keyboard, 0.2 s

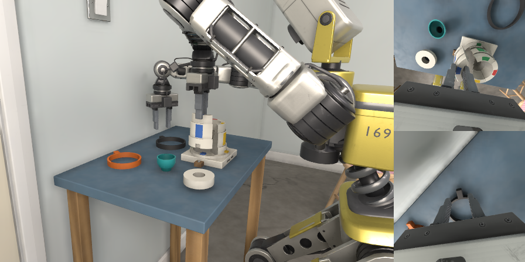R -122 273 1050, 0 100 0, 82 0 57, 40. L 19 176 823, 1 100 -1, 43 0 90, 18. Base. Camera 333, 1 27 96, 100 -4 0

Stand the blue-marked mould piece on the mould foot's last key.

L> d12 f6 w14 x18
